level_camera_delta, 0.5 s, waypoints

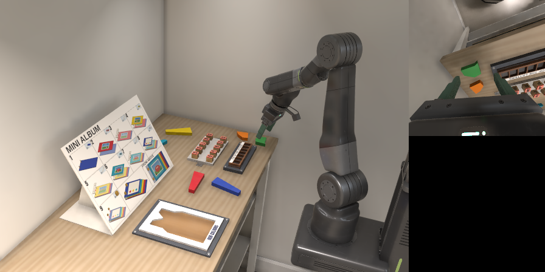R 284 841 1577, -27 95 16, -57 -2 -82, 79. Base. Camera 906, 2 48 87, 100 -5 0

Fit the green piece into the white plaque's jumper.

R501510500 B500500500
